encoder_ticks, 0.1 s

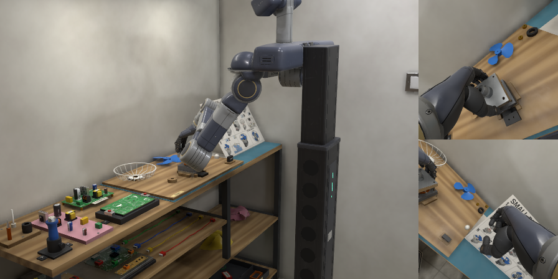R joints 80 96 -95 129 65 -54 47, 406 -236 1041, 0 0 -100, 98 20 0, 16, tips 17 25 106, 17 69 108, 6 44 74, -10 40 66, -21 39 59. L joints 33 37 -84 112 7 -92 58, 436 46 930, 1 -1 -100, -100 3 -1, 75, tips 16 -3 125, 21 -93 126, 4 -94 125, -12 -94 122, -28 -90 109. Torso joints 636. Base. Camera -680 1646 1476, 52 -82 -24, -84 -53 -2
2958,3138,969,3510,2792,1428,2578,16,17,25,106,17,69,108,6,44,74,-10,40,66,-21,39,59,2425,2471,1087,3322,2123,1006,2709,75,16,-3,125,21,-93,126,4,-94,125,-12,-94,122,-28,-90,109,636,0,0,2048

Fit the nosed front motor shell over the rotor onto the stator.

2958,3138,969,3511,2792,1428,2578,16,17,25,106,18,70,108,6,44,74,-10,40,66,-21,39,59,2435,2460,1073,3315,2111,1021,2709,60,18,-53,114,21,-66,125,5,-78,124,-12,-85,122,-28,-91,109,636,0,0,2048
